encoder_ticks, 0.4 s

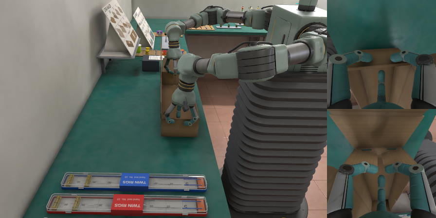R joints 83 48 -95 89 -109 91 41, 513 -268 876, -8 19 -98, -87 47 16, 19, tips 0 -17 132, 15 8 132, -16 9 132. L joints 95 40 -113 104 -121 79 74, 515 215 874, 13 0 -99, 85 51 11, 46, tips 0 30 133, 26 -15 133, -29 -16 134. Torso joints 369. Base. Camera 582 1081 1436, -1 -86 -50, -100 -1 2
2998,2599,963,3058,803,3080,2512,19,0,-17,132,15,8,132,-16,9,132,3124,2506,766,3228,668,2950,2888,46,0,30,133,26,-15,133,-29,-16,134,369,0,0,2048

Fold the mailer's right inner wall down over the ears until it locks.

2986,2597,959,3050,803,3073,2509,37,0,-29,138,29,16,140,-15,9,133,3139,2458,779,3161,772,3013,2805,45,0,30,133,27,-15,133,-27,-16,133,369,0,0,2048
